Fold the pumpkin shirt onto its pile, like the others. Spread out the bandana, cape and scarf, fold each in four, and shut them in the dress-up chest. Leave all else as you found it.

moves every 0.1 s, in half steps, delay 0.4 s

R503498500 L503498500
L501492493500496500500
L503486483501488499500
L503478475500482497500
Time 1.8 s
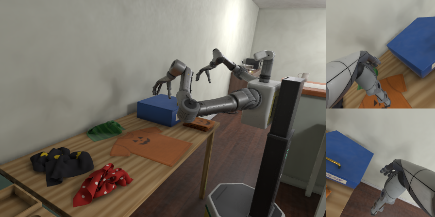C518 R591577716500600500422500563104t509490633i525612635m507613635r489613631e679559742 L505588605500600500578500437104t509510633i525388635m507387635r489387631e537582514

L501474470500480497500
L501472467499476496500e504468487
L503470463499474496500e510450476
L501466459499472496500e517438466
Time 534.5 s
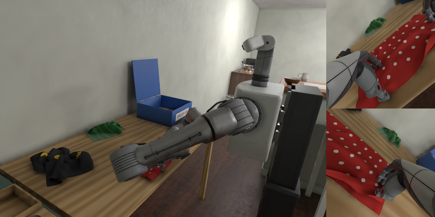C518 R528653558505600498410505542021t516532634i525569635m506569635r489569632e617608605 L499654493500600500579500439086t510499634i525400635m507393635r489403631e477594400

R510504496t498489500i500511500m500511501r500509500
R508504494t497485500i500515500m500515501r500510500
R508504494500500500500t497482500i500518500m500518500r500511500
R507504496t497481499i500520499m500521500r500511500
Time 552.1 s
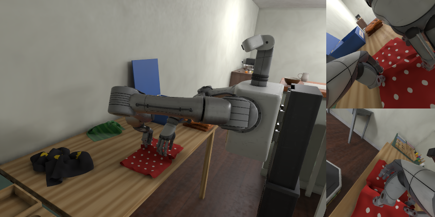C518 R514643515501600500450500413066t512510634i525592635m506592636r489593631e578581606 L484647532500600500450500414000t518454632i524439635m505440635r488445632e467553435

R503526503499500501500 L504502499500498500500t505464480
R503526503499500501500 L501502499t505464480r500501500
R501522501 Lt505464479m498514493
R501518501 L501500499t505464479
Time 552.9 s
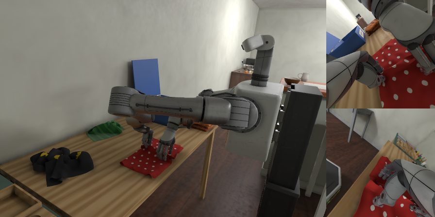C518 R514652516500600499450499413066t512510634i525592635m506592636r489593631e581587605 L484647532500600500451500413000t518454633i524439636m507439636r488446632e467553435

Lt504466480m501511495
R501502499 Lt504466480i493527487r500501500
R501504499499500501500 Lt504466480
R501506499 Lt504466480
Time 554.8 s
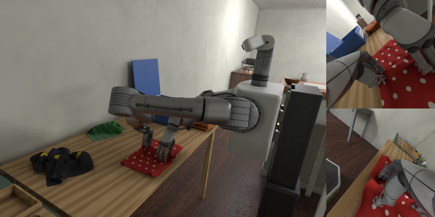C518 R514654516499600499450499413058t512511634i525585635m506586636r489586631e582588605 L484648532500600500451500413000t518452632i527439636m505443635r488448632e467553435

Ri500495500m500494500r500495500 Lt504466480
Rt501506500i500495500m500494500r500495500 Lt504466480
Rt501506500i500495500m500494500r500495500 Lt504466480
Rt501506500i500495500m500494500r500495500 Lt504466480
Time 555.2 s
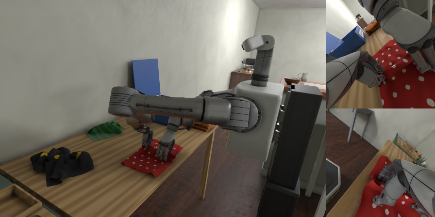C518 R514654516499600499450498413050t512513634i525578635m506580636r489579631e582588605 L484648532500600500451500413000t518452632i527439636m505443635r488448632e467553435

Rt501506500i500495500m500494500r500495500 Lt504466480
Rt501507500i500495500m500494500r500495500 Lt504466480
Rt501507500i500495500m500494499r500495500 Lt504466480
R501506499499500501500t501507500i500495500m500494499r500495500 Lt504466480
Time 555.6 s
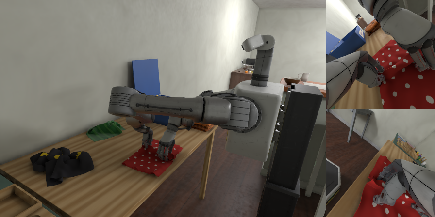C518 R514654516499600498450498413041t513516634i525572635m506573636r489573631e582588605 L484648532500600500451500413000t518452632i527439636m505443635r488448632e467553435

Rt501507500i500495500m500494500r500495500 Lt504466480
Rt501508500i500494500r500495500 Lt504466480
R504506499497498500500t501508500i500494500m500495500r500495500 Lt504466480
Rt501508500i500494500m500494500r500495500 Lt504466480
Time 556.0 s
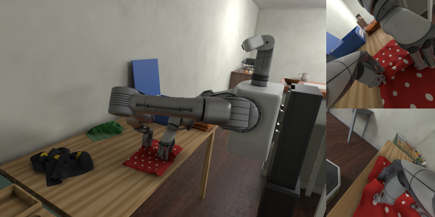C518 R514654516499600498450498413031t513519634i525566635m506566636r489567631e582588605 L484648532500600500451500413000t518452632i527439636m505443635r488448632e467553435

Rt501509500i500494500m500495500r500495500 Lt504466480
Rt502509500i500494499m500494500r500494500 Lt504466480
R501508499t502509500i500494499m500495500r500494500 Lt504466480
Lt504466480
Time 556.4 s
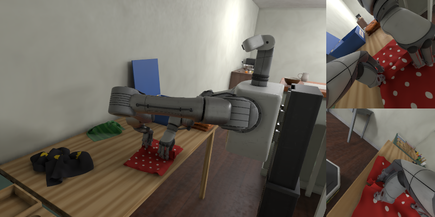C518 R514653516498600498451498413020t514524635i525560636m506560636r489560632e582588605 L484647532500600500451500413000t518452632i527439636m505443635r488448632e467554435

Rt502520494i497491496m500495497 Lt504466480
Rt505537486i495484492m499490494 Lt504466480
Rt507547477i493479488m498486492 Lt504466480
R503508497499502501500t506546477 Lt504466480
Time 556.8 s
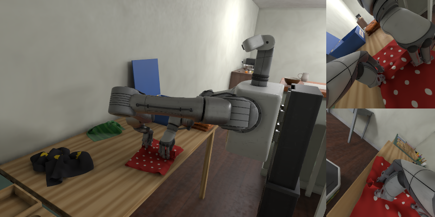C518 R514653516498600498451497413007t515530635i525553635m506553636r489553632e582588605 L484647532500600500451500413000t518452632i527439636m505443635r488448632e467554435

Rt506545477 Lt504466480
Rt506545477 Lt504466480
Rt506545477 Lt504466480
Rt506546477 Lt504466480
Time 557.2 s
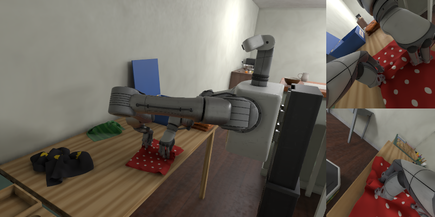C518 R514653516498600498451497413001t516534635i524550634m507552635r489551632e582588605 L484648532500600500451500413000t518452632i527439636m505443635r488448632e467554435

Rt506546477 Lt504466480
Rt506546477 Lt504466480
R504498499t506546477 L501490499t504466480
R504486496t506546477 L501478499t504466480
R503468497500498497500t506545477e496490501 L503464500t504466480e500476500
R503452497503498497500t506545477e483460506 L503454500t504466480
R503442497503500497500t506545477e476444507 L503444500t504466480
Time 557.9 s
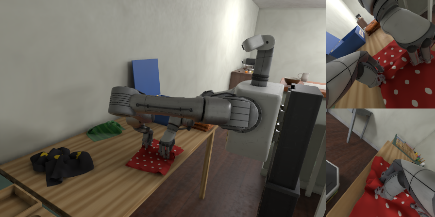C518 R514653516497600497450496413000t516534634i525550634m508552636r489551632e583589605 L484647532500600500451500413000t518452632i527439636m505443635r488448632e467554435

R501436496503500497500t506546477 L501440499t504466480
R501432496503500497500t506546477 L501438499499500501500t504466480
R501432499t506546477 L501434501t504466480
R500432500t506546477 L501434501497502500500t504466480
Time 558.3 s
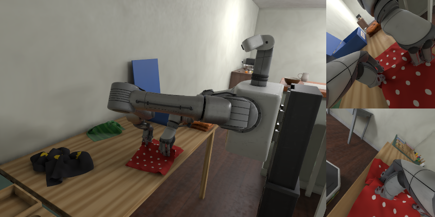C518 R514648516499600498451498413000t516535634i525550634m508553636r489552632e582585606 L484641532500600500451500413000t518452632i527439636m505443635r488448632e467548434

R500434500t506546477 L501434501497502500500t504466480e504468499
R500434500t506546477 L501434501t504466480e506464500
R500434500t506546477 L501432501499500501500t504466480
R499432499t506546477 L501432501497500503500t504466480
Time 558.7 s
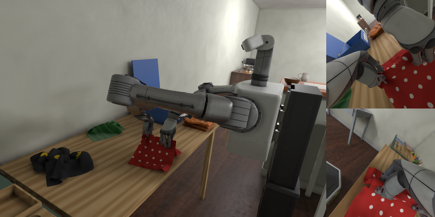C518 R514634515500600500450500413000t516535634i525550634m508553636r489552632e578574608 L484628532499600500451499413000t518452632i527439636m505443635r488448632e467541432

R499432499t506546477 L500434503t504466480
R500434500t506546477 L500434503497500500500t504466480
R500436500t506546477 L499434501t504466480e508470503
R497434500t506546477 L497434503497500500500t504466480
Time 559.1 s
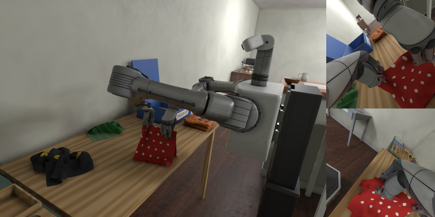C518 R514620516500600500450500413000t516535635i525550634m508553636r489552632e577564609 L484615533499600499450498413000t518452632i527439636m505443635r488448632e468533431

R497434503t506546477 L497434503t504466480
R496434504t506546477 L497434506499500501500t504466480
R493434504t506546477 L494434506497500503500t504466480
R492434506t506546476 L494434506t504466480e509476511
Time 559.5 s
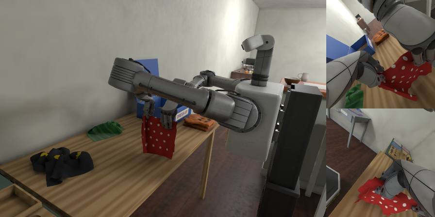C518 R514607516500600500450500413000t516535635i525550634m508553636r489552632e577554609 L483601533498600497450497413000t518452632i527439636m505443635r488448632e470526430

R493434507t506546476 L494436506t504466480e510474513
R493438504t506546477 L494438506499500501500t504466480
R493444504t506546477e500466494 L494444506t504466480
R493454504t506546477 L494454506t504466480
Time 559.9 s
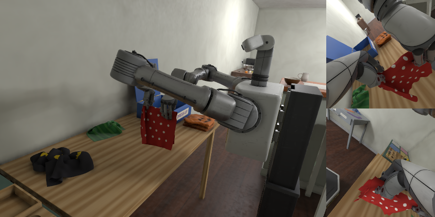C518 R512593517500600499450500413000t516535635i525550634m508553636r489552632e577544609 L482587534497600495450495414000t518452632i527439636m505443635r488448632e472521430

R496464504t506546476 L494466503497500500500t504466480
R499480501t506546476 L499478501t504466480
Rt506546476 Lt504466480
R501498499t506546477 Lt504466480
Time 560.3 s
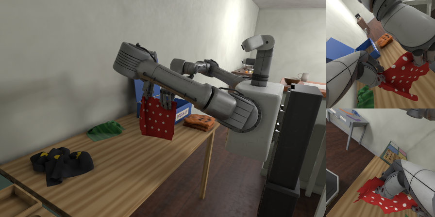C518 R510580519500600499450500413000t516535635i525550634m508553636r489552632e578536608 L481574536496600495450494414000t518452632i527439636m505443635r488448632e474515431

Rt506546477 Lt504466480
Rt506546476 Lt504466480
Rt506546476 Lt504466480
Rt506546476 Lt504466480
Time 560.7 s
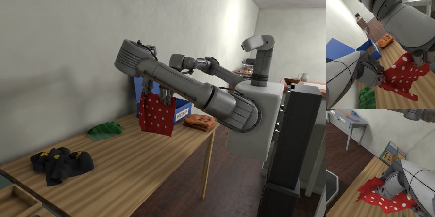C518 R510575519500600499450500413000t516535635i525550634m508553636r489552632e578533607 L480570537497600493450493414000t518452632i527439636m505443635r488448632e475514433

R503500497t506546477 Lt504466480
Rt506546477 Lt504466480
Rt506546476 Lt504466480
Rt506546476 Lt504466480
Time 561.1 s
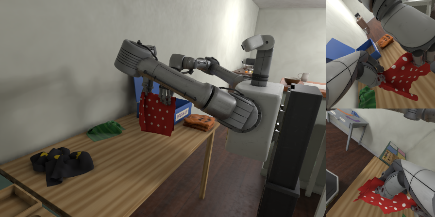C518 R509575519501600500450500413000t516535635i525550634m508553637r489552632e578533607 L480570537497600493450493414000t518452632i527439636m505443635r488448632e475514433

Rt506546476 Lt504466480
Rt506546477 Lt504466480
Rt506546477 Lt504466480 B500496500
Rt506546476 Lt504466480 B501489500
Rt506546476 Lt504466480 B502481500
Rt506546476 Lt504466480 B503474500
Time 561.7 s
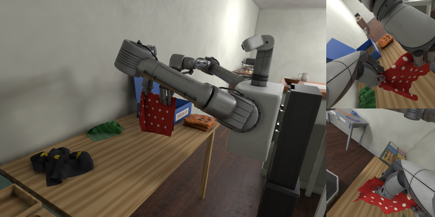C518 R510576519500600500450500413000t516535635i525550634m508553637r489552632e578533607 L480570537497600493450493414000t518452632i527439636m505443635r488448632e475514433

Rt506546476 Lt504466480 B504467500
R504498501t506546476 Lt504466480 B505461500
Rt506546476 Lt504466480 B505455501
Rt506546476 Lt504466480 B505449501
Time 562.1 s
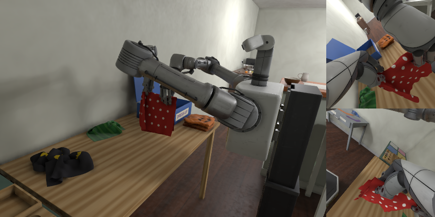C518 R511576522501600500450500413000t516535635i525550635m508553636r489552632e579533611 L481570539497600494450493414000t518452632i527439636m505443635r488448632e476514436

Rt506546476 Lt504466480 B506443500
Rt506546476 Lt504466480 B507438500
Rt506546476 Lt504466480 B507434500
Rt506546476 Lt504466480 B507431501
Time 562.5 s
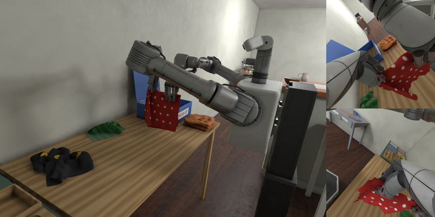C518 R517576537501600500450500413000t516535635i525550634m508553637r489552632e586533626 L487570555497600494450493414000t518452632i527439636m505443635r488448632e483514451

Rt506546476 Lt504466480 B508429501
Rt506546476 Lt504466480 B508427500
Rt506546476 Lt504466480 B508426500
Rt506546476 Lt504466480 B508426501
